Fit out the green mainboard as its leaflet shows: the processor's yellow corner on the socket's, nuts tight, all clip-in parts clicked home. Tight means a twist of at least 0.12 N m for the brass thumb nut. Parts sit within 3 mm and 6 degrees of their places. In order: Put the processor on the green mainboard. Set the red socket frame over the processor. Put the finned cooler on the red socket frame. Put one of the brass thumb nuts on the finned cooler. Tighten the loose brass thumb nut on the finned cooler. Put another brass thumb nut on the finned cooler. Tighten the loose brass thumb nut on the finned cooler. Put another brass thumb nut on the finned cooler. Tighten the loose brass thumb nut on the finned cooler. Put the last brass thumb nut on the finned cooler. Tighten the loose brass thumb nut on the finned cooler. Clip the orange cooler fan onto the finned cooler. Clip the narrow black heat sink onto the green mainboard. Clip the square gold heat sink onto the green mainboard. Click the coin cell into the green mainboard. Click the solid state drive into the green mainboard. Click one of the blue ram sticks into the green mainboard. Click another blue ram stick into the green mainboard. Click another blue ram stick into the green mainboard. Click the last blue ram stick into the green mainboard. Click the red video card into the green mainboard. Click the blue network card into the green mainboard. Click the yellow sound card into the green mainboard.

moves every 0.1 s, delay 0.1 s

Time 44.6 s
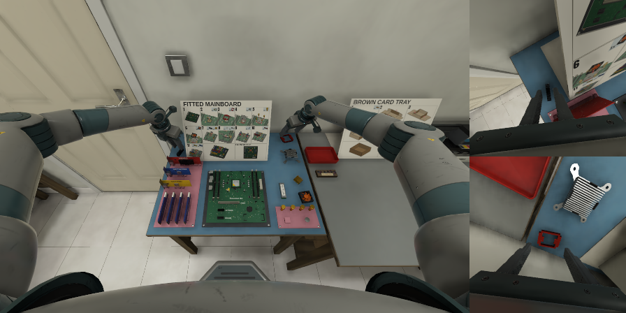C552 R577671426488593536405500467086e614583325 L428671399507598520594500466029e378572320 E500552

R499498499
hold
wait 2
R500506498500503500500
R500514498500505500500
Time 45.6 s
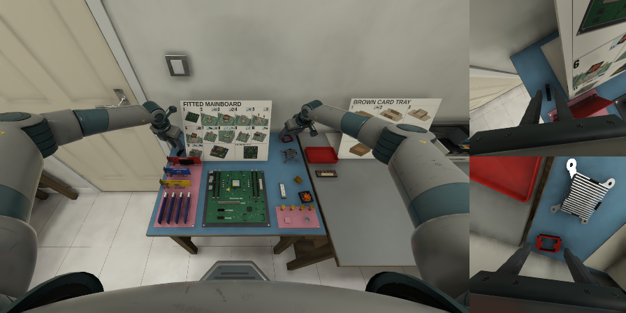C552 R577677426490593536404500473086e612585326 L428671399507598520594500466029e378572320 E500552

R500509498
hold
hold
hold
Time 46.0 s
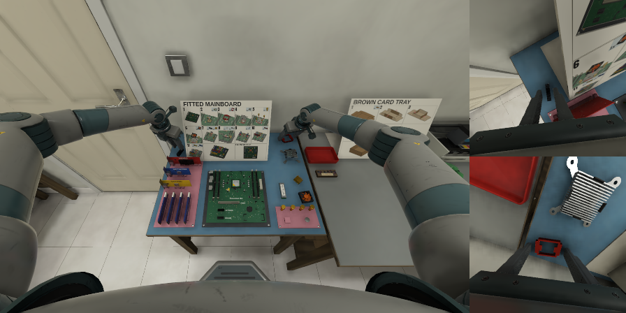C552 R577681426490593536403500474086e610588326 L428671399507598520594500466029e378572320 E500552

R500499499500500500460
R500499499500500500460
R500499499500500500460
R500499499500500500490
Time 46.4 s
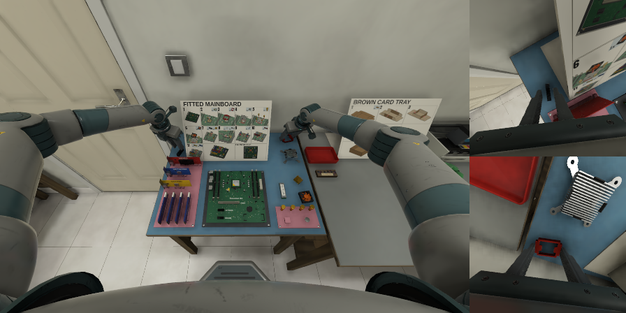C552 R577681426490593536403500474065e610588326 L428671399507598520594500466029e378572320 E500552

R500499498500500500490
R500499498500500500490
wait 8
R500492489
R499485479e521488492
R496476464
R490471452
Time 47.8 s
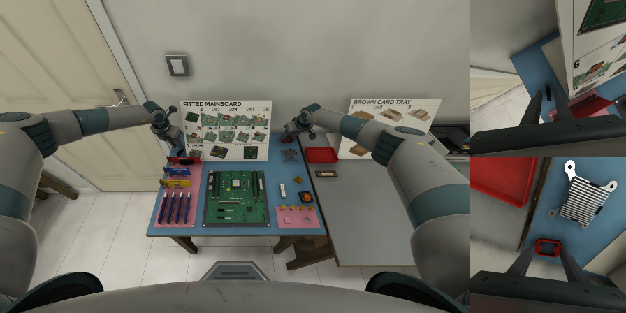C552 R577678422491593536403501474065e616584323 L428671399507598520594500466029e378572320 E500552

R484468444
R477467441
R470469441499497501500
R464470442499493501500
